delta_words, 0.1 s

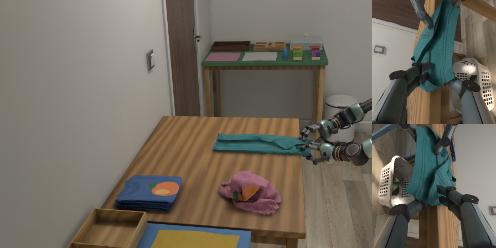R 475 860 1726, -89 29 -36, -33 -94 7, 7, tips 0 -11 146, 12 11 147, -12 16 148. L 448 861 1617, -65 29 70, 34 94 -7, 9, tips 0 12 146, 12 -11 147, -12 -16 148. Base. Camera 861, -3 39 92, 100 7 0

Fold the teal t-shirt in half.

R right 1 up 2 tipaway 0 close 7t500506500i500494500m500491499 L right 2 up 2 tipaway 0 close 9t500495500i500506500m500508499 B500500500
